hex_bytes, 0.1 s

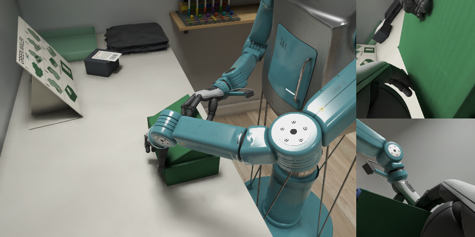R 48 605 732, -33 65 -69, -75 -62 -22, 55, tips 14 12 124, 21 80 126, 5 83 126. L -74 666 649, -13 99 -5, 34 0 -94, 73, tips 15 -3 124, 21 -90 125, 4 -91 125. Base. Camera 722, -1 62 78, 100 1 0

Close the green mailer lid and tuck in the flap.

7CD7FB82086B7D285A95D8008008008008008008008008008008008008008008003E6800800800800800800800800800800800800
